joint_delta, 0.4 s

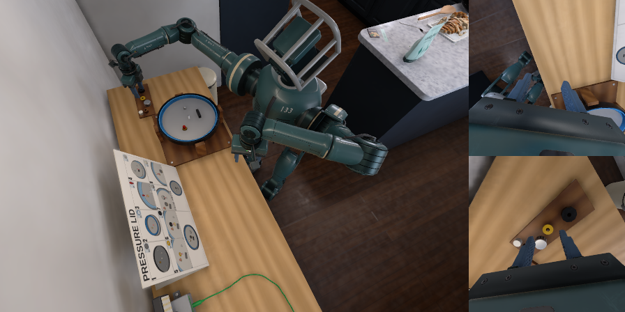R joints -16 107 13 77 -74 91 -132, 389 -587 70, 0 0 -100, -83 -56 0, 49. L joints 139 27 -108 102 -47 89 -77, 371 79 194, 0 0 -100, 58 -82 0, 60. Torso joints 259. Base. Camera 685 273 901, -37 -30 -88, -67 74 3

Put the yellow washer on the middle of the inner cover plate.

R499491494509492488505500 B500500500
